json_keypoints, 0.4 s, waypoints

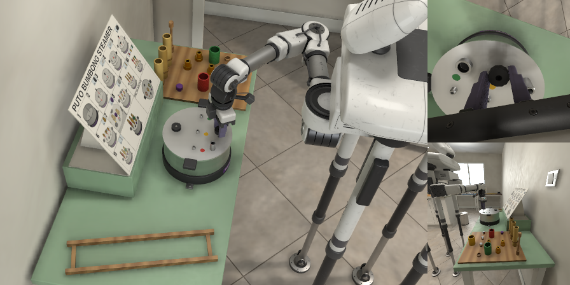R 533 -90 161, 1 0 -100, -52 85 0, 31. Base. Camera 422 1044 1481, 7 -63 -77, -98 -17 5
{"arm": {"points": [532.3, -90.3, 280.6, 546.2, -111.7, 160.7, 519.9, -68.4, 160.6]}, "base": [0.0, 0.0, 0.000]}

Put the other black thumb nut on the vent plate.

{"arm": {"points": [531.9, -90.2, 266.1, 543.3, -107.5, 146.2, 522.2, -72.7, 146.1]}, "base": [0.0, -0.1, 0.000]}
